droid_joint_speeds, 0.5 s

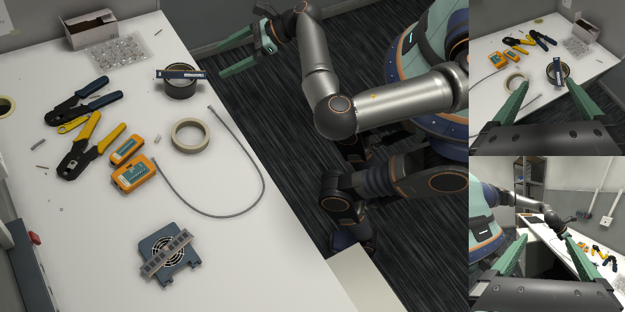R joints 46 32 -18 86 -52 90 -60, 438 -106 315, -22 97 -7, 97 23 4, 80. L joints 79 37 -87 108 -149 90 92, 569 185 156, 72 25 -64, 34 -94 2, 80. Torso joints 276. Camera 403 996 1016, 6 -54 -84, -96 -28 11

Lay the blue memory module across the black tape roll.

[0.00, 0.00, 0.00, 0.00, 0.00, 0.00, 0.00, 0.00, 0.05, 0.06, -0.03, 0.15, 0.04, 0.07, 0.06, 0.00, 0.001]
